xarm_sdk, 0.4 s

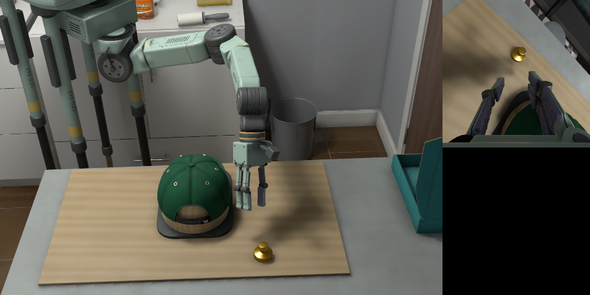R 908 -173 906, 32 -39 -86, -21 -92 34, 46. Base. Camera 1599 -1024 1898, -54 59 -60, 75 66 -4
arm.set_servo_cartesian([907.7, -173.1, 905.9, 158.5, -22.1, -4.5])
arm.set_gripper_position(326)
base.move(0.0, 0.0, 0.0)

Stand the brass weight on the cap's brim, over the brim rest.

arm.set_servo_cartesian([957.1, -224.4, 889.8, 178.7, -29.4, -7.9])
base.move(0.0, 0.1, 0.0)
